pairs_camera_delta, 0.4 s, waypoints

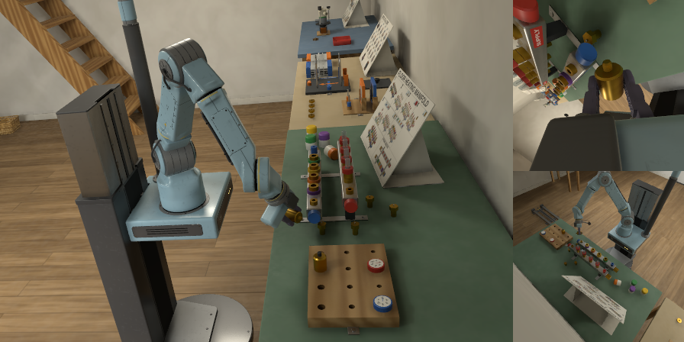R 105 106 1285, 54 50 68, -48 84 -24, 30. Base. Camera 1591, -11 -89 -44

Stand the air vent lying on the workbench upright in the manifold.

position x=+25 y=-38 z=-7 rotation rx=+44.9 ry=+20.8 rz=+14.4 grip=-30
